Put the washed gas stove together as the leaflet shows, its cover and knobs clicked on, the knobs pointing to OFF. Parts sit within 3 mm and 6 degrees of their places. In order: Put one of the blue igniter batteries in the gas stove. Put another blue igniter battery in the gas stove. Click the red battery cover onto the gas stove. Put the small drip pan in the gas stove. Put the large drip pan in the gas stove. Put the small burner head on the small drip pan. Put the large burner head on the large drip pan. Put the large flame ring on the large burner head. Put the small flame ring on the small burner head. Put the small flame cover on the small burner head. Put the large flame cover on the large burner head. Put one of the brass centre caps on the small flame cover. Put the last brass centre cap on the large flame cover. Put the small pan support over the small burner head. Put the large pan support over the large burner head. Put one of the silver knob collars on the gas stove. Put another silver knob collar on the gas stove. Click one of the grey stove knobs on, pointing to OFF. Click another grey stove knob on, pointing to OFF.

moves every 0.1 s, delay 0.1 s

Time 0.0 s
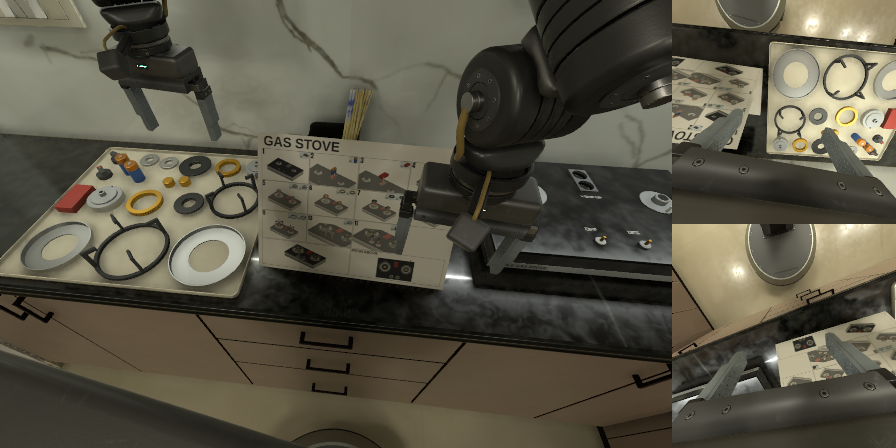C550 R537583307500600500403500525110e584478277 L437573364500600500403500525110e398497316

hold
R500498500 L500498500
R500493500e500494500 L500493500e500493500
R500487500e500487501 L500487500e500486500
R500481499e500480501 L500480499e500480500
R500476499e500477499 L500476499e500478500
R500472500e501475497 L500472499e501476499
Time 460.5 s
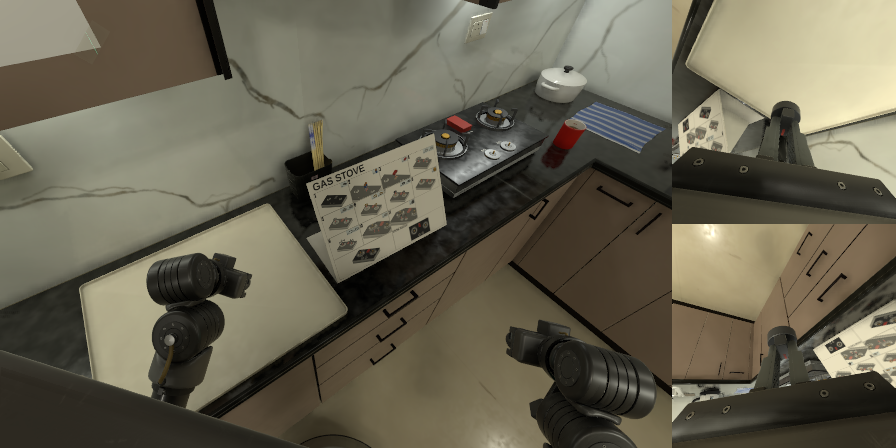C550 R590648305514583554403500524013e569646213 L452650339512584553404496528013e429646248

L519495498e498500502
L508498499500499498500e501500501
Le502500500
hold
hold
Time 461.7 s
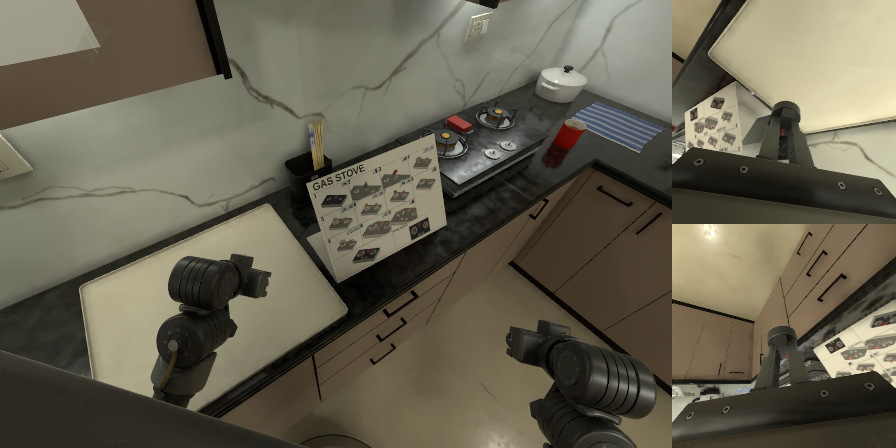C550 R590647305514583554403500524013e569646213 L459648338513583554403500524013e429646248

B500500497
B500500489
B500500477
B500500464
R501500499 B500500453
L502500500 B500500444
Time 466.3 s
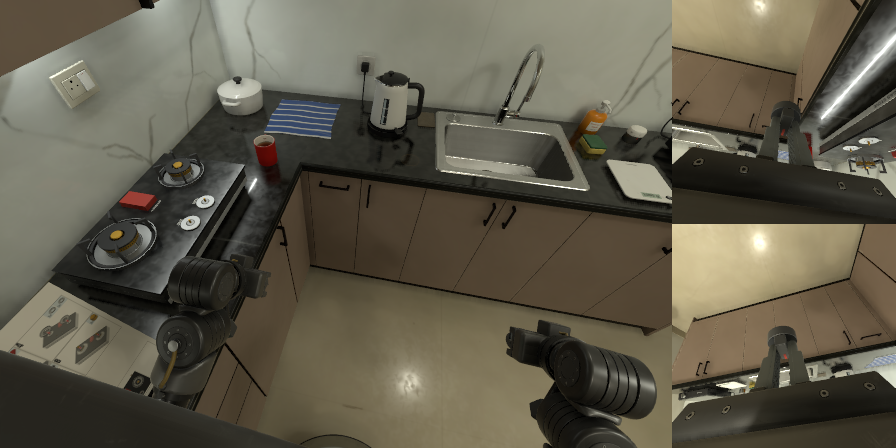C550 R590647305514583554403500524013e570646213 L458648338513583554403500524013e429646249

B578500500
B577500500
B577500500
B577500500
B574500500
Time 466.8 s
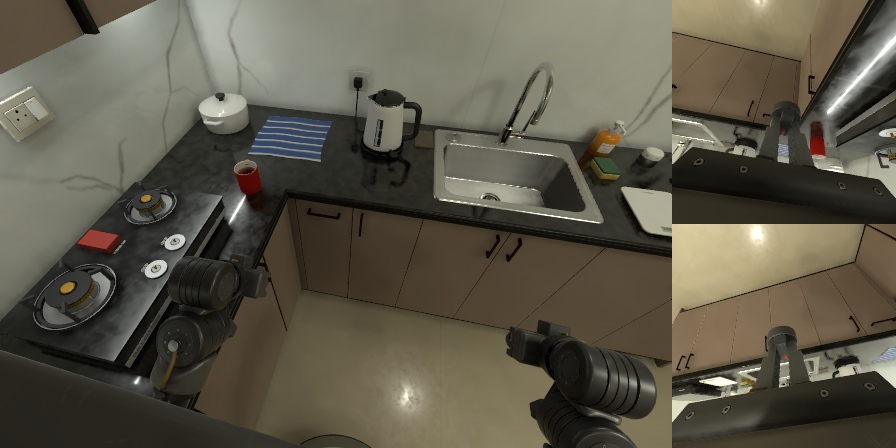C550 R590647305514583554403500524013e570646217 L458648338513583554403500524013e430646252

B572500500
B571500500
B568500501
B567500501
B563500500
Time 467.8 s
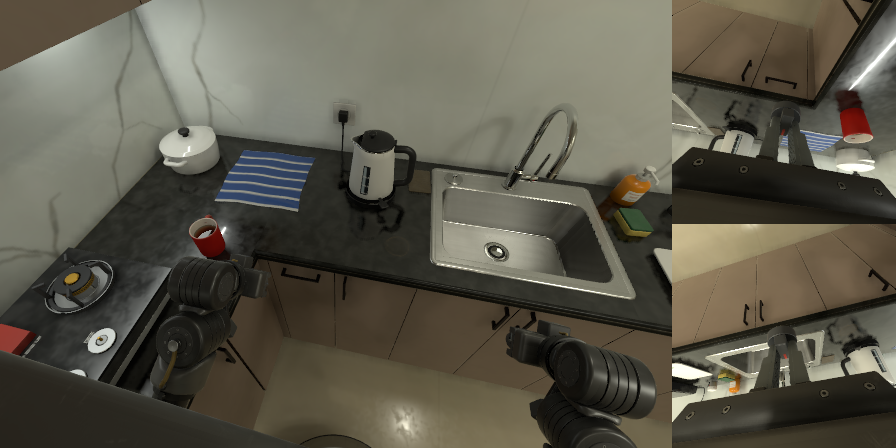C550 R590648305514583554403500524013e570646215 L458648338513583554403500524013e430646250

B542500500
B538500500
B533500500
B528500500
B524500500
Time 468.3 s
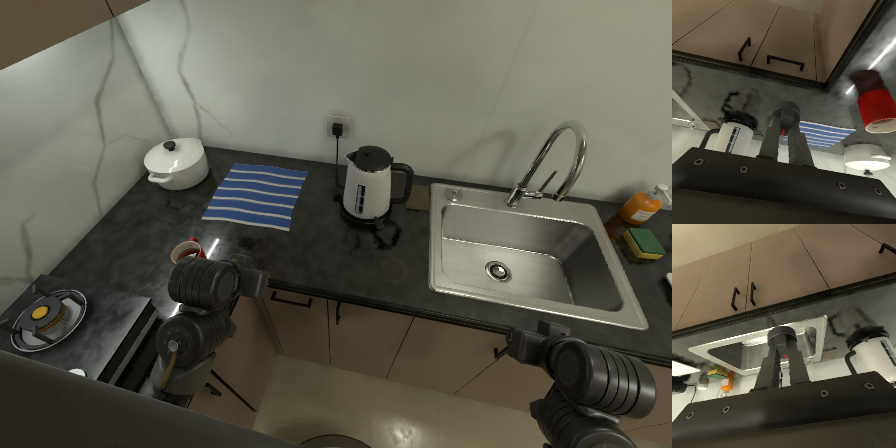C550 R590648305514583554403500524013e570646214 L458648338513583554403500524013e429646249

B519500500
B514500500
B509500500
hold
B501500503
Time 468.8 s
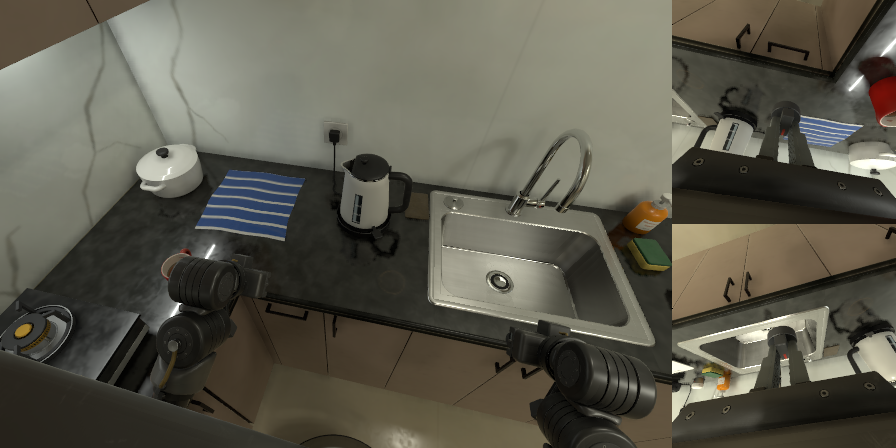C550 R590648305514583554403500524013e569646212 L458648338513583554403500524013e429646248

B500500509
B500500518
B500500527
R499500502 B500500535
L499500500 B500500542
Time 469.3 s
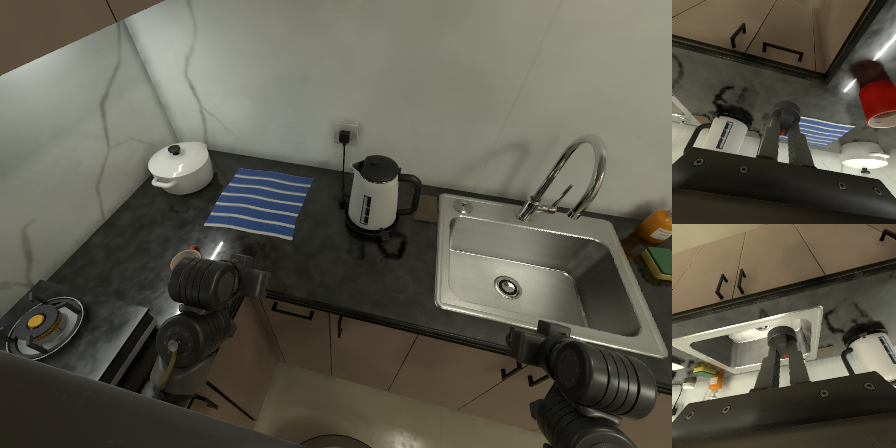C550 R590648305514583554403500524013e569646213 L458648338513583554403500524013e429646248

B500500548
B500500555
B500500561
L499500500 B500500567
R499500501 B500500573
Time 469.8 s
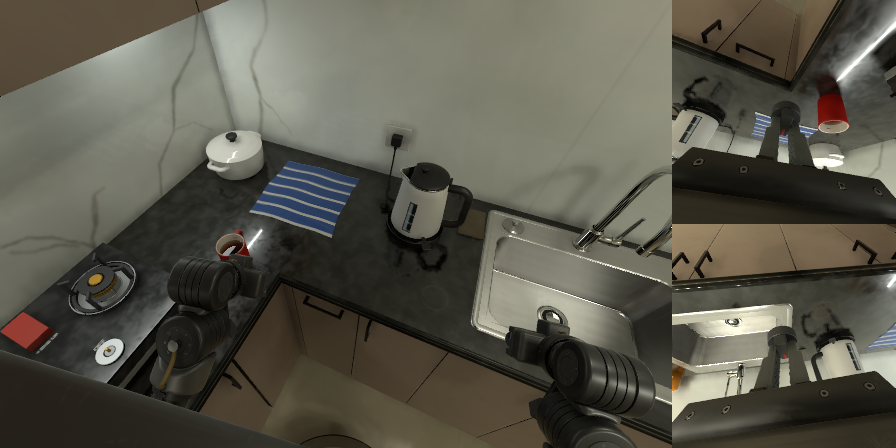C550 R590648306514583554403500524013e570646215 L458648338513583554403500524013e428646246

B500500576
B500500579
B500500582
B500500585
B500500587
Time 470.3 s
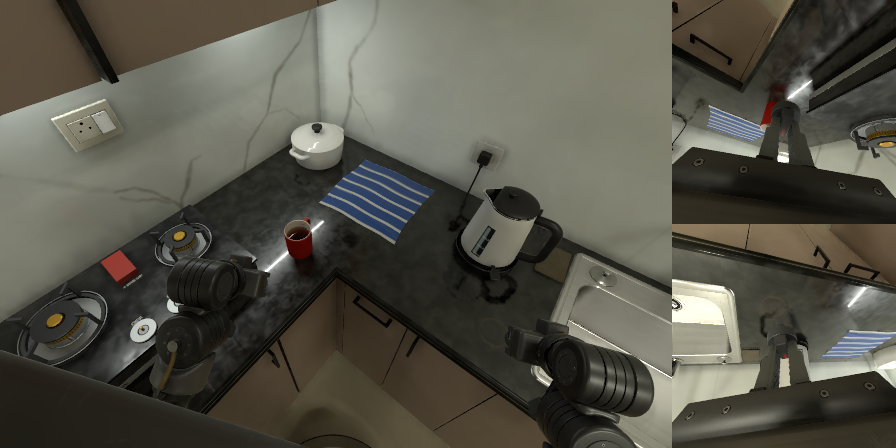C550 R590648306514583554403500524013e570646216 L458648338513583554403500524013e428646246

B500500587
B500500586
B500500586
B500500583
B500500580
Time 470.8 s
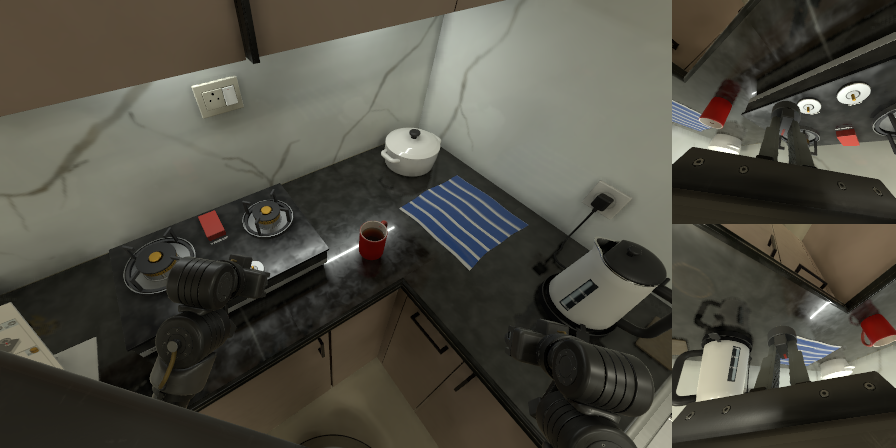C550 R590648306514583554403500524013e570646215 L458648338513583554403500524013e428646246

B500500577
B500500573
B500500568
B500500562
B500500557
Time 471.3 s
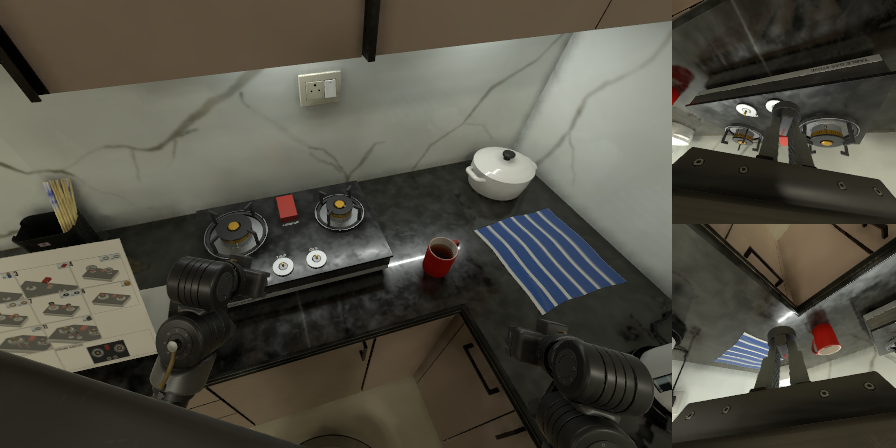C550 R590648306514583554403500524013e570646213 L458648338513583554403500524013e429646248

B500500550
R501500499 B500500542
L501500500 B500500535
B500500528
B500500520
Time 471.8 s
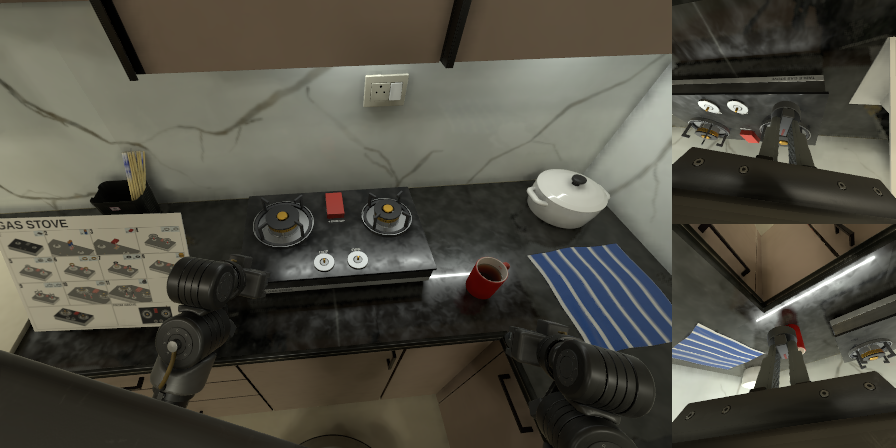C550 R590648306514583554403500524013e570646214 L458648338513583554403500524013e429646248

B500500511
R501500499 L501500500
hold
hold
hold
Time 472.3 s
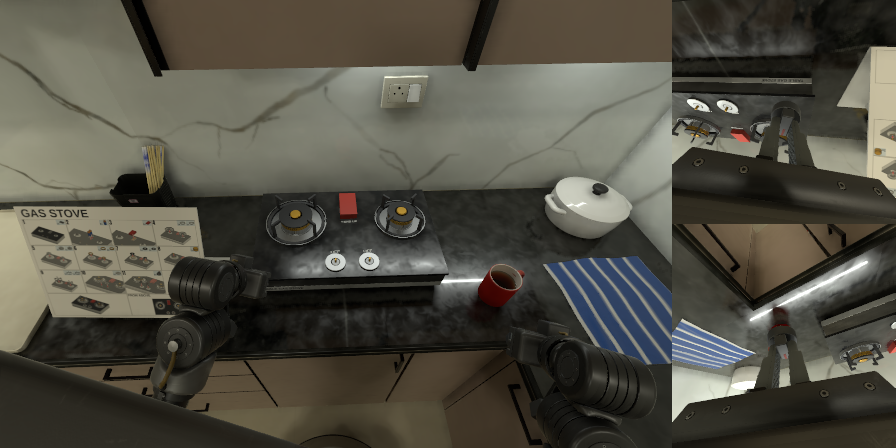C550 R590648305514583554403500524013e569646213 L459648338513583554403500524013e429646248

hold
L511502507498498500500
L523505515496495500500
L535507523494493501500
L542509526493493500500
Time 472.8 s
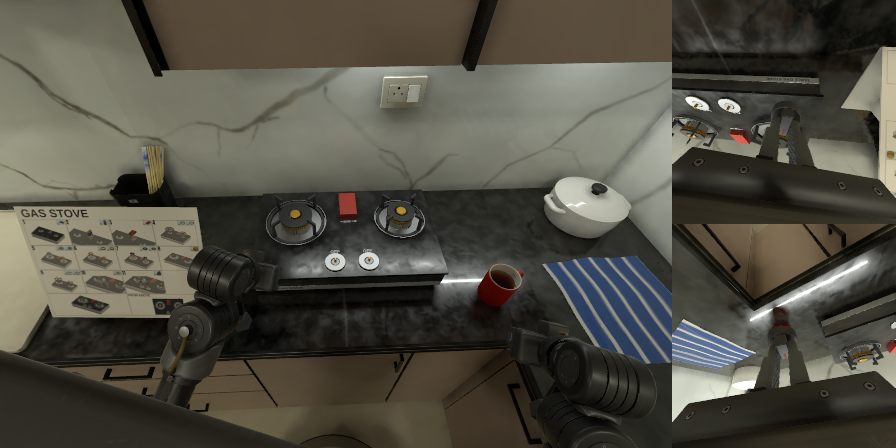C550 R590648305514583554403500524013e570646213 L467650343509586551402500518013e429645260

L546509529493492500500
L549509529493491500500
L547508528493491500500
L544508526493492500500
L539507523494493500500
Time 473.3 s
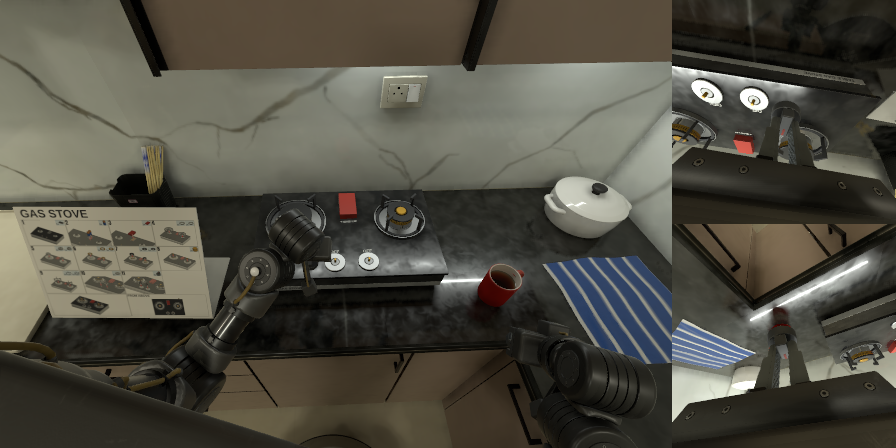C550 R590648305514583554403500524013e569646213 L488654357502591541400500503013e438641282

L533506520495494500500
L524508514496496499500
L515509508497497499500
L506506504
L502502501
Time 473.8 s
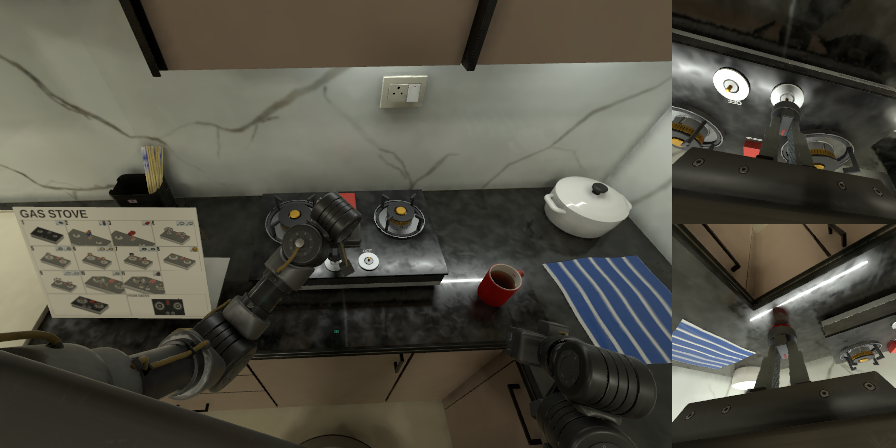C550 R590648305514583554403500524013e569646213 L501659365498594534400500495013e451635294

hold
hold
L499503499
L499507499
L499508499
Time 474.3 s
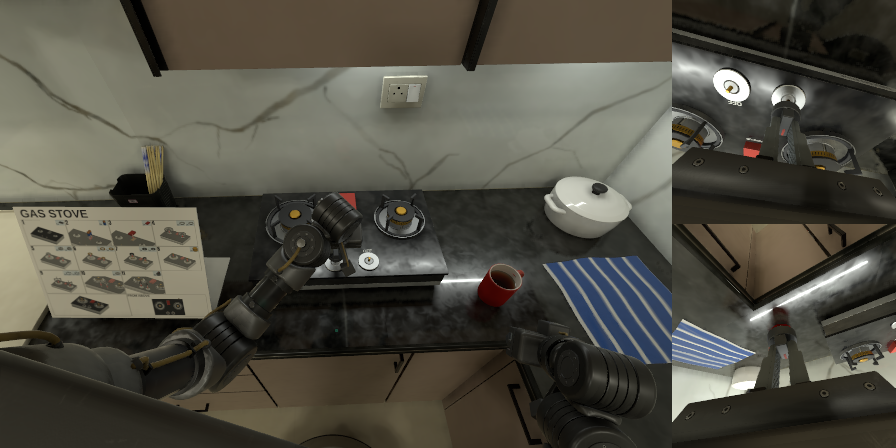C550 R590648305514583554403500524013e569646213 L501660365498594534400500495013e451635294

L499507500
L500505500
L500504500
L500504500
L500505500
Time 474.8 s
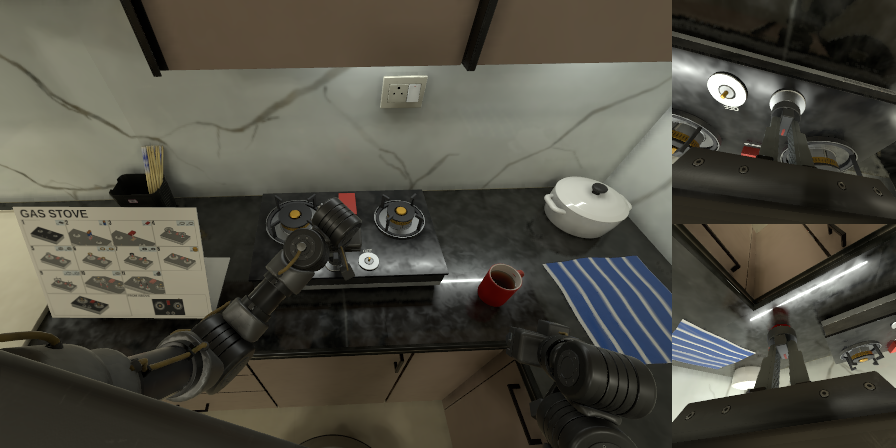C550 R590648305514583554403500524013e569646213 L501663365498594534400500495013e450636294

L500505500
L500507499
L500506499500500500500
L500504499
L500502499
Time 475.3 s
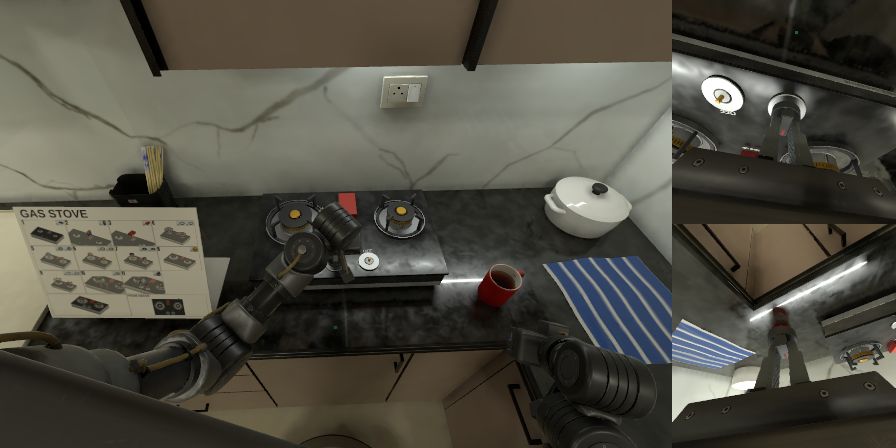C550 R590648305514583554403500524013e569646213 L501666365498594535400500495013e449636293

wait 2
L500503499
L500506499
L500509499
L500511499
L500514499
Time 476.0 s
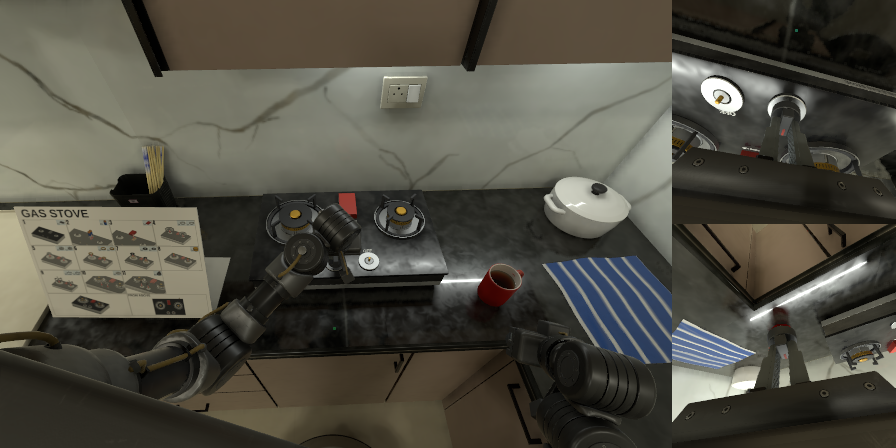C550 R590648306514583554403500524013e570646214 L501666365498593536400500495013e449636294

L500515499
hold
hold
L500511499
L500507499
L500504499
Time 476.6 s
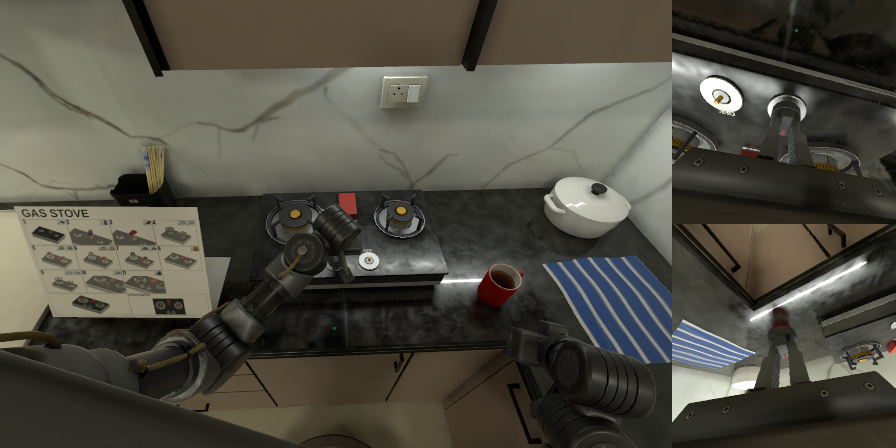C550 R590648305514583554403500524013e569646213 L501666365498594535400500495013e449636294

L500501499
L500500499
L500499499
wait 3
L500499499499500500512
hold
hold
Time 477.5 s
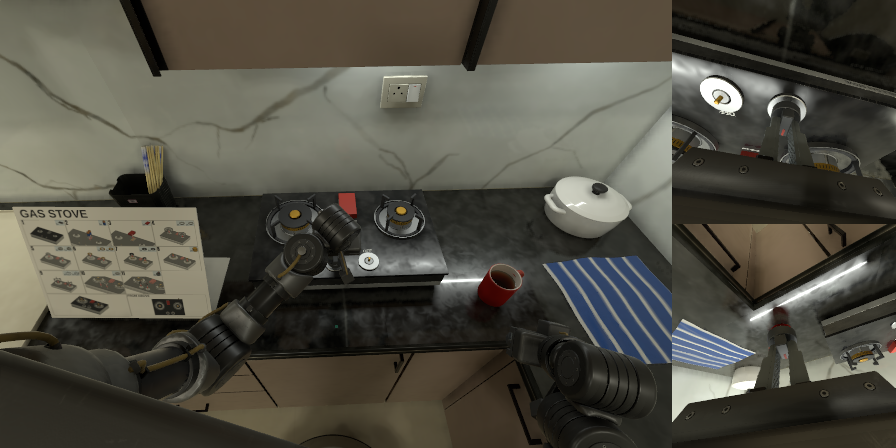C550 R590648305514583554403500524013e569646213 L501666365498594535400500495013e448636293

hold
hold
L500500500
R493501506500499500500 L500494500500500500535
R482502516499498500500 L500482500
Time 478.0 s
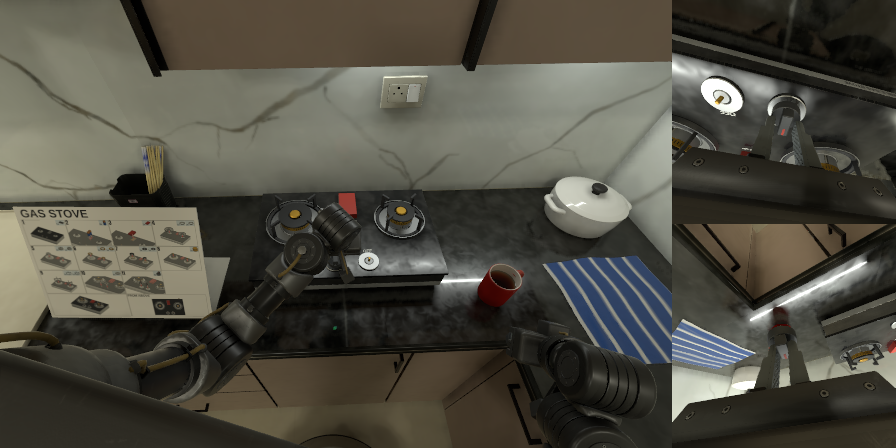C550 R590648305514583554403500524013e570646213 L501666365498594534400500495032e449636293

R469504528499496500500 L492474495502502500500
R459506537499495501500 L477474486504505500500
R452506543499494501500 L461479476507508500500
R448505544499493501500 L451484470508509500500
R447505544499493500500 L446488467508510500500
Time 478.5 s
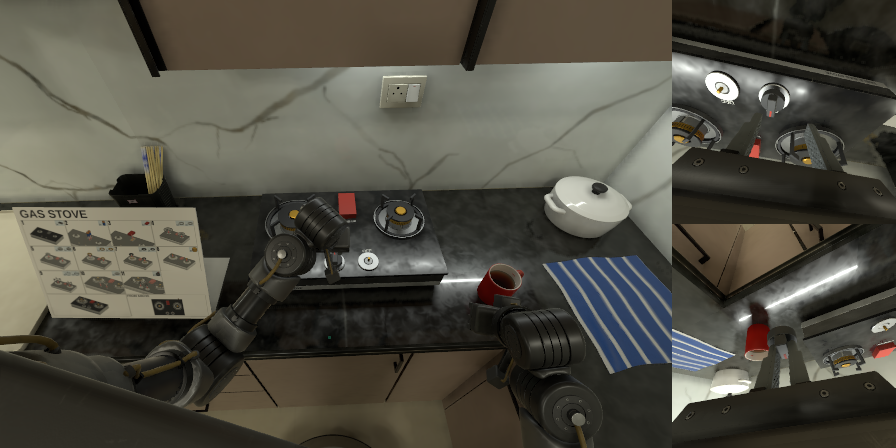C550 R574650320511584554402501518013e575646225 L492655359501592540400501501060e443639288

R447506545499493501500 L446490466508510500500
R450507545498494501500 L451491468507510500500
R450506545498494501500 L458492472506509500500
R450506545499493501500 L464493477505507500500
R449506544499493501500 L472495482505505500500
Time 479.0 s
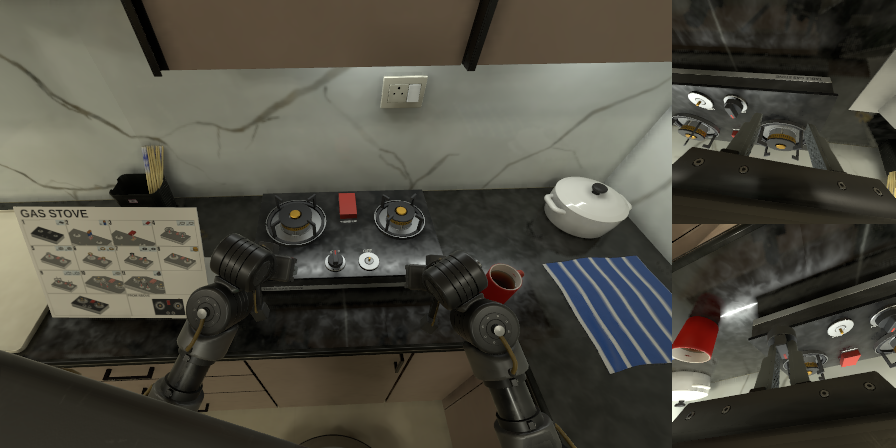C550 R549653343505585552400501508013e575640252 L467649343510586550402501519060e431646260

R453505541499494501500 L481497488503504500500
R459504536499495501500 L491499495
R468505528499496501500
R478508519500497501500
R487507511
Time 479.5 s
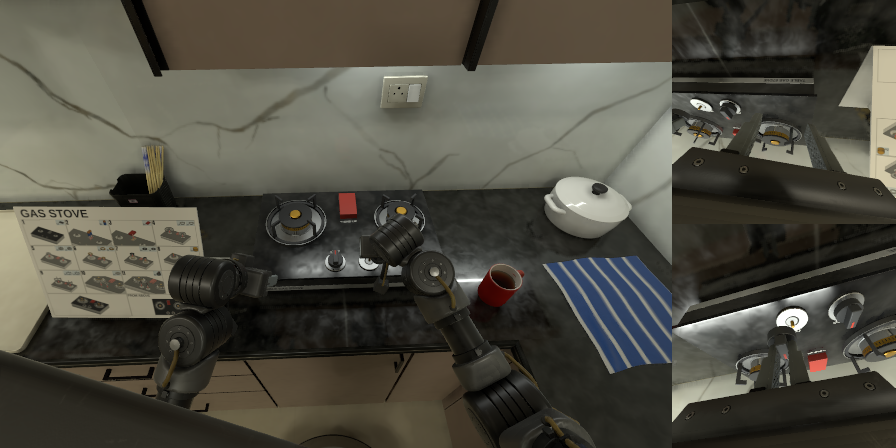C550 R526657363499587550400501498013e564630272 L459647338514584553403500525060e431646249

R495504504
R499500501500499500500
hold
hold
R499504500500501500500
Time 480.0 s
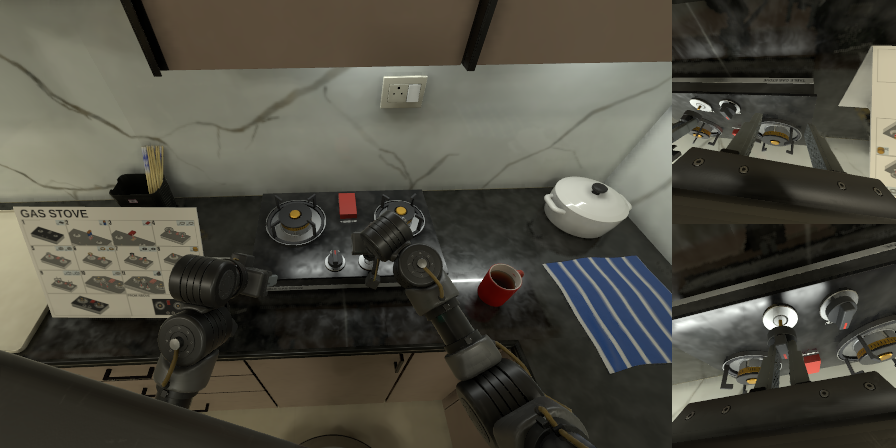C550 R524659365498587550400500496013e563629274 L459647338513584553403500525060e431646249

R499507500
R500508500
R501506500
R500506500
R500505500
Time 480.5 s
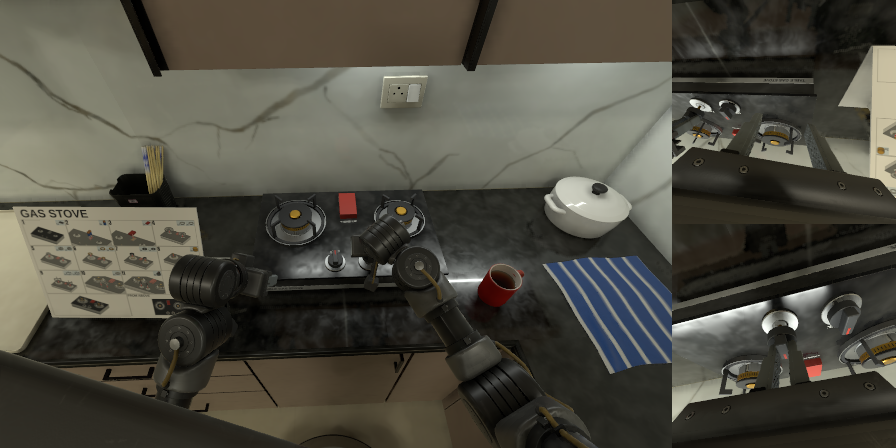C550 R523662365499587550400500497013e564630273 L459647338513584553403500525060e431646249

R500504500
R500504500
R500505500
R500505500
R500505500
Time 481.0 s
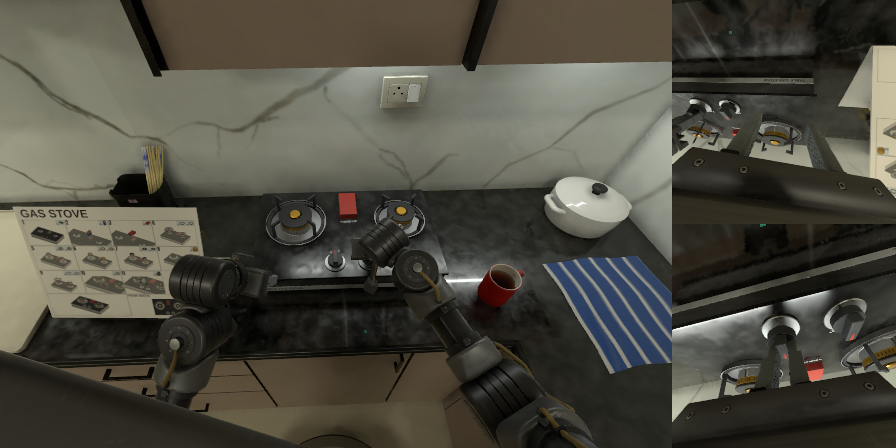C550 R523664365499587550400500497013e564630273 L459647338513584553403500525060e431646249

R500504500
R500502500
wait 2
R500504500
R500507500
R500510500 L500500500
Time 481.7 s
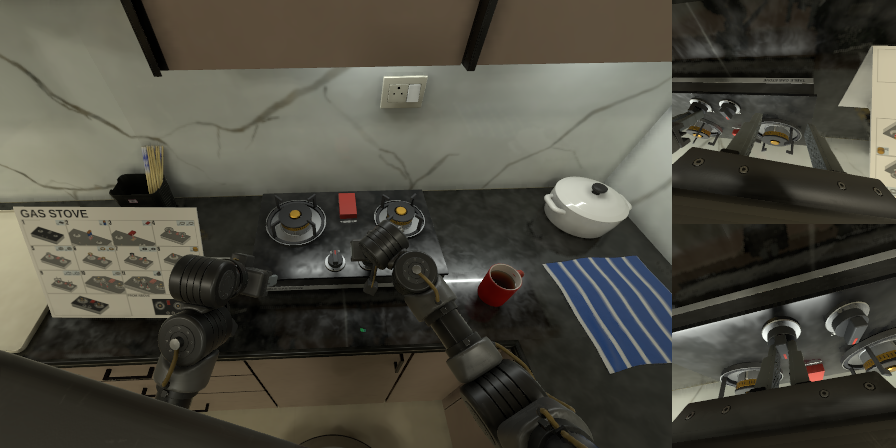C550 R523666366499586550400500497013e565630273 L459647338513584553403500525060e431646249

R500512500
R500514500
R500516500
L500501503500500500500
L499501503
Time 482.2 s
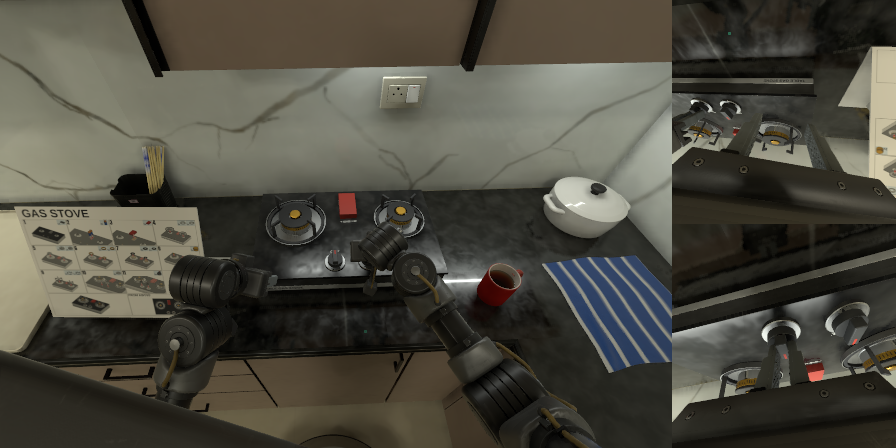C550 R523666367499585552400500497013e565630274 L459647338513583554403500525060e431646250

R499515501
hold
R499514500
R499511500
R499507500
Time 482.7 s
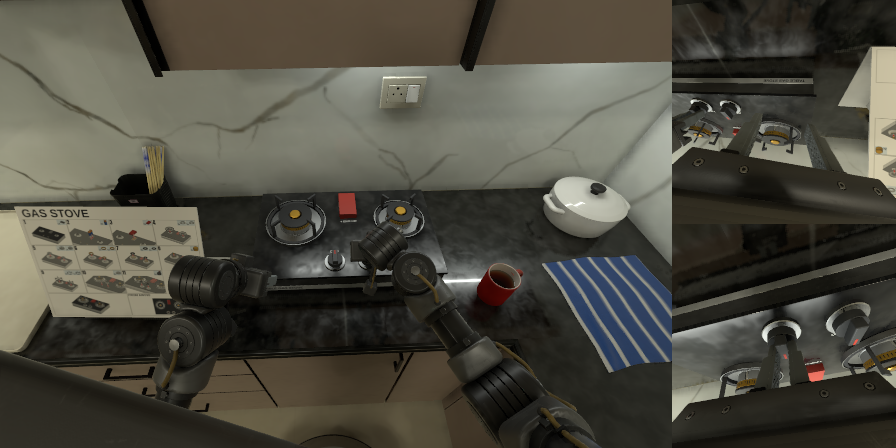C550 R523666367499586552400500497013e565630274 L459647338513583554403500525060e431646250

R499504500
R500501500 L500500501
R500500500
R499499500
hold
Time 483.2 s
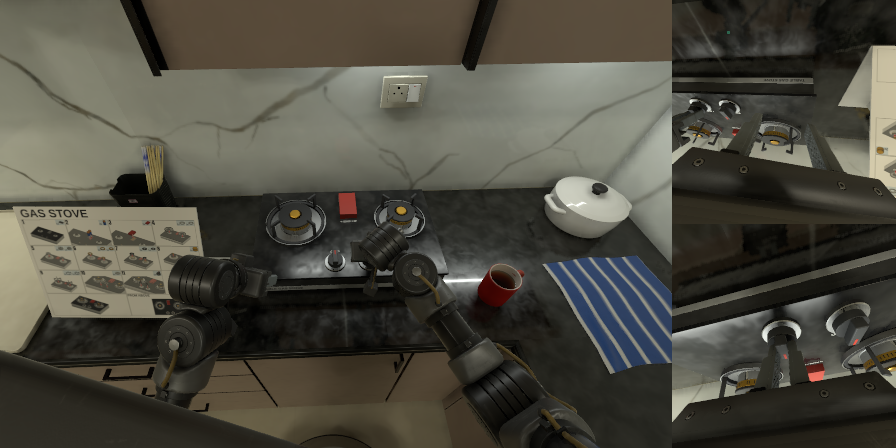C550 R523666365499586551400500497013e565630273 L459647338513583553403500525060e431646249

hold
hold
R499499500498500500512
hold
hold
R500499500499500500500
